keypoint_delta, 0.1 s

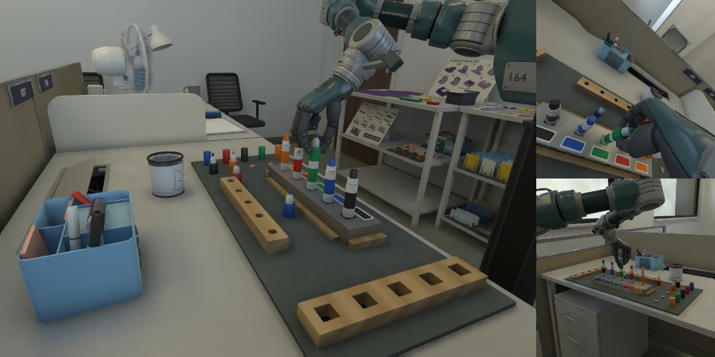R 101 171 621, -1 100 0, -97 -1 -24, 15, tips 14 32 126, 23 64 124, 4 59 122, -10 40 66, -21 39 59. Base. Camera 304, 1 36 93, 100 -3 0

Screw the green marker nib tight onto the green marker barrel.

R501501499485499487513499514t501517495i499492497m501492496r500500499l500500500 B500500500
